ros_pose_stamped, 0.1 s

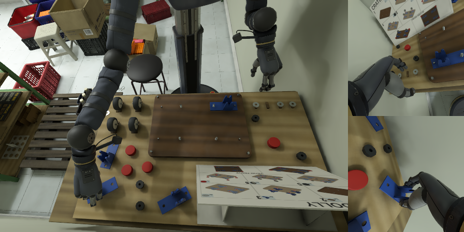R 634 -565 918, 7 -43 -90, 99 16 0, 34, tips 12 21 126, 22 69 127, 4 71 128, -9 33 67, -19 34 61. L 409 139 972, -2 1 -100, -100 -2 2, 63, tips 15 -8 124, 21 -85 125, 4 -86 125, -9 -33 67, -20 -34 61. Camera 801 -253 1548, -51 4 -86, 25 96 -11
right_pose: {position: {x: 0.6336, y: -0.5653, z: 0.9182}, orientation: {x: 0.630, y: 0.743, z: -0.145, w: 0.172}}
right_gripper: {position: 0.0337}
right_thumb: {thumb_x: 0.0119, thumb_y: 0.0214, thumb_z: 0.1260}
right_index: {index_x: 0.0217, index_y: 0.0694, index_z: 0.1271}
right_middle: {middle_x: 0.0035, middle_y: 0.0707, middle_z: 0.1282}
right_ring: {ring_x: -0.0087, ring_y: 0.0333, ring_z: 0.0671}
right_little: {little_x: -0.0195, little_y: 0.0343, little_z: 0.0608}
left_pose: {position: {x: 0.4086, y: 0.1386, z: 0.9723}, orientation: {x: 0.714, y: -0.700, z: -0.012, w: 0.005}}
left_gripper: {position: 0.0628}
left_thumb: {thumb_x: 0.0153, thumb_y: -0.0079, thumb_z: 0.1244}
left_index: {index_x: 0.0210, index_y: -0.0855, index_z: 0.1254}
left_middle: {middle_x: 0.0041, middle_y: -0.0859, middle_z: 0.1253}
left_ring: {ring_x: -0.0088, ring_y: -0.0331, ring_z: 0.0672}
left_little: {little_x: -0.0196, little_y: -0.0341, little_z: 0.0611}

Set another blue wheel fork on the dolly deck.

right_pose: {position: {x: 0.6133, y: -0.5181, z: 0.9319}, orientation: {x: 0.656, y: 0.721, z: -0.151, w: 0.166}}
right_gripper: {position: 0.0192}
right_thumb: {thumb_x: 0.0163, thumb_y: 0.0638, thumb_z: 0.1111}
right_index: {index_x: 0.0205, index_y: 0.0486, index_z: 0.1209}
right_middle: {middle_x: 0.0038, middle_y: 0.0548, middle_z: 0.1228}
right_ring: {ring_x: -0.0088, ring_y: 0.0333, ring_z: 0.0672}
right_little: {little_x: -0.0188, little_y: 0.0344, little_z: 0.0606}
left_pose: {position: {x: 0.4079, y: 0.1395, z: 0.9725}, orientation: {x: 0.714, y: -0.700, z: -0.011, w: 0.005}}
left_gripper: {position: 0.0629}
left_thumb: {thumb_x: 0.0153, thumb_y: -0.0073, thumb_z: 0.1248}
left_index: {index_x: 0.0210, index_y: -0.0860, index_z: 0.1252}
left_middle: {middle_x: 0.0041, middle_y: -0.0858, middle_z: 0.1253}
left_ring: {ring_x: -0.0090, ring_y: -0.0330, ring_z: 0.0674}
left_little: {little_x: -0.0188, little_y: -0.0343, little_z: 0.0609}
